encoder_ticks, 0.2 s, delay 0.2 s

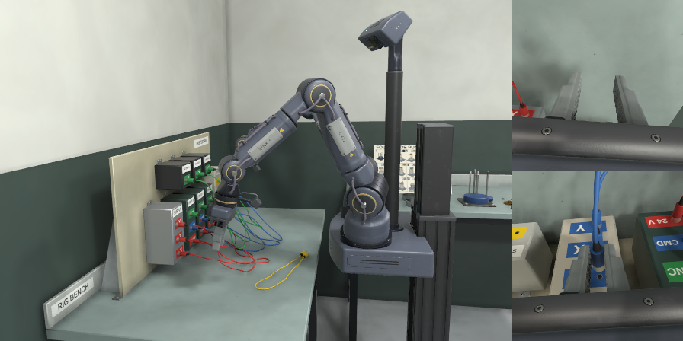R joints -4 39 -12 80 -15 40 2, 624 -268 178, 35 0 -94, 0 100 0, 14. L joints -12 27 -38 100 3 39 -24, 486 357 164, 21 0 -98, 0 100 0, 34. Torso joints 517. Base. Camera 137 1500 574, 20 -97 -16, -98 -20 -2
1997,2489,1907,2961,1878,2500,2072,14,1913,2355,1618,3185,2087,2493,1770,34,517,0,0,2048

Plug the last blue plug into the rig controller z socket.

2008,2529,1916,2888,1887,2533,2061,0,1914,2356,1618,3184,2087,2493,1770,34,517,0,0,2048
